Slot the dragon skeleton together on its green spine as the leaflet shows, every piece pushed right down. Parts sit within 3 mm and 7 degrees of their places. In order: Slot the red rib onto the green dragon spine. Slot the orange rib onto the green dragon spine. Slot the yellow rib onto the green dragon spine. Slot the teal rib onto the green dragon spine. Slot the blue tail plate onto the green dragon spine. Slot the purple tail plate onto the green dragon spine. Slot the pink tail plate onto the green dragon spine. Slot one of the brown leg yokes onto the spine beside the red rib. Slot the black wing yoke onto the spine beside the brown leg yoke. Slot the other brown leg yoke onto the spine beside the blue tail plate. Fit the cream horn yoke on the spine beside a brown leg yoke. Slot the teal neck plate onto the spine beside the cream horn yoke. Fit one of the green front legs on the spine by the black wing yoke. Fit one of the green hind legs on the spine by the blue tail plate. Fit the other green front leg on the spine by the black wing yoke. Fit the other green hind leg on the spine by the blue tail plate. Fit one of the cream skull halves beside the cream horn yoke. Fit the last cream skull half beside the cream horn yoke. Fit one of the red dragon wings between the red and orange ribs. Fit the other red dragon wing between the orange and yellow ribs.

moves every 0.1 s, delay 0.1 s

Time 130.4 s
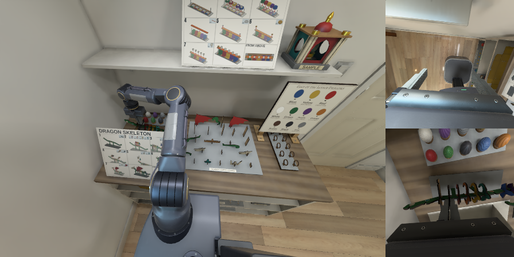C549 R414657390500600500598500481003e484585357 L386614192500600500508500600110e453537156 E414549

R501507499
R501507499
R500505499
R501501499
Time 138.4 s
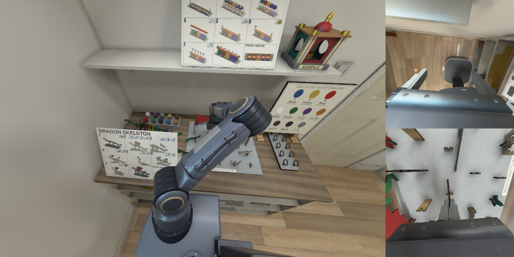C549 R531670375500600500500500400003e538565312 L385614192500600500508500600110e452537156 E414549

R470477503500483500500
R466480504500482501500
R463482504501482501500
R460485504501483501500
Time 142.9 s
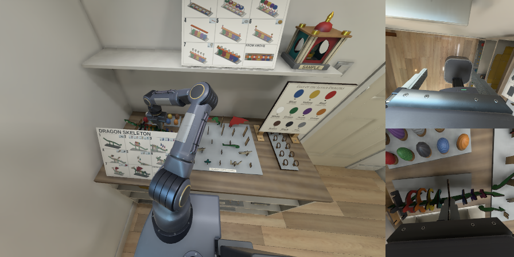C549 R447662384500600499598500481003e509575347 L385614192500600500508500600110e453537156 E414549

hold
hold
R501501499500500500510
R501500499
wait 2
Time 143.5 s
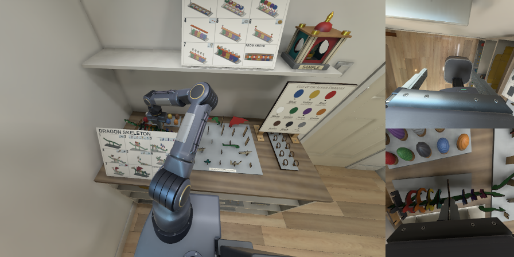C549 R447662384500600499598500482003e509575347 L385614192500600500508500600110e453537156 E414549

hold
hold
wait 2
R501487499
R503475498500501500500
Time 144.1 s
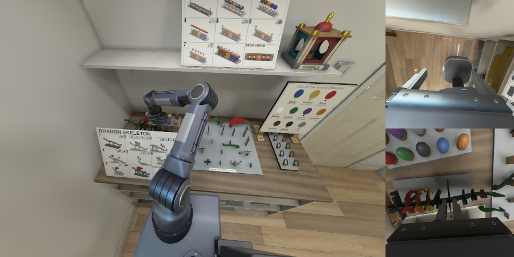C549 R447662384500600499598500482013e509575347 L385614192500600500508500600110e453537156 E414549

R514469497500505502500
R526469494500510504500
R539476489499514503500
R546484483499517502503
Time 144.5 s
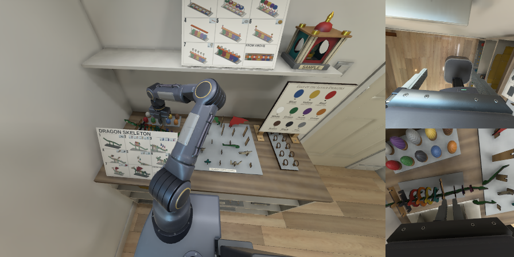C549 R454650383497600499596503472013e514568339 L385614192500600500508500600110e453537156 E414549

R550492479499518500500
R550498478498518499500
R550503478498518498500
R551506477499519497500
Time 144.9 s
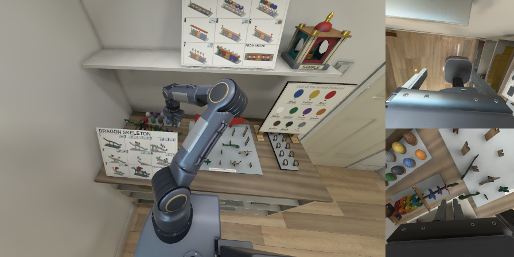C549 R473647375496600499587503450016e524559323 L385614192500600500508500600110e452537156 E414549

R549507476499518496500
R548509476499517496500
R548511476500517496500
R549511475500517496500
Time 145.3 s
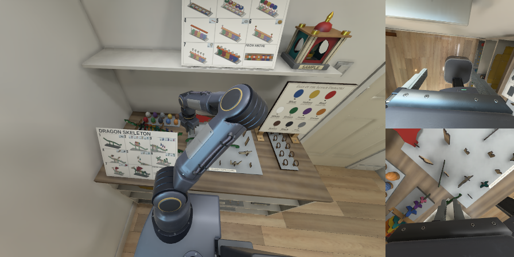C549 R497651364501600498567498426016e529554308 L385614192500600500508500600110e452537156 E414549

R548511475500517495500
R548513475500518495500
R546513476501517496500
R548513476501517495500
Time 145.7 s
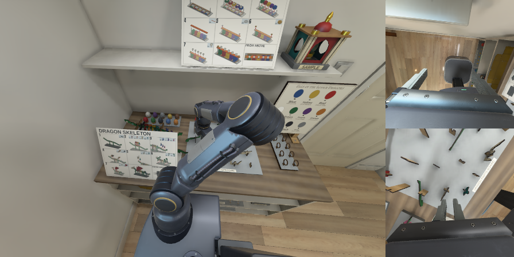C549 R515656355506600497548495412016e532552296 L385614192500600500508500600110e452537156 E414549

R547513476501517495500
R547513477502517496500
R548513477503517496500
R548513478503516496500
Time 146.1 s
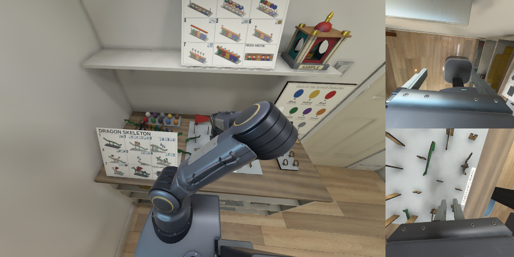C549 R538663343512599497520495402016e533551287 L385614192500600500508500600110e452537156 E414549

R545513480502515496500
R542513482502515497500
R536511487503512498500
R528510490503509498500
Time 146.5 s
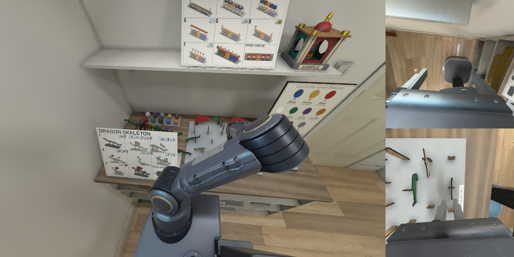C549 R557669334516599498497498400016e537554282 L385614192500600500508500600110e452537156 E414549

R514509495
R504508499
R500505500500500500500
hold
